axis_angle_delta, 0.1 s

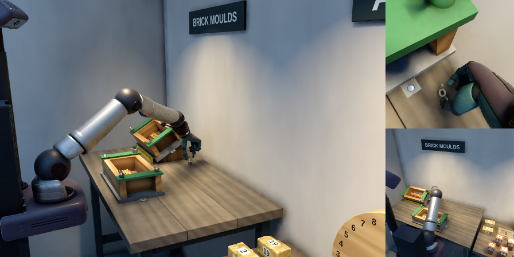R 723 302 42, 0 0 -100, 91 41 0, 20, tips 15 22 124, 15 72 125, 6 44 74, -10 40 66, -21 39 60. Base. Camera -68 -1269 575, 45 87 -22, 89 -46 -2

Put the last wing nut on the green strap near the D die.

position: 0.1 0.1 -2.2; rotation: 0.26 -0.08 0.96 1.6; gripper: 1.4; thumb: 0.0 0.6 0.0; index: 0.0 -0.5 0.0; middle: 0.0 0.0 0.0; ring: 0.0 0.0 0.0; little: 0.0 0.0 0.0
base: 0.0 0.0 0.0
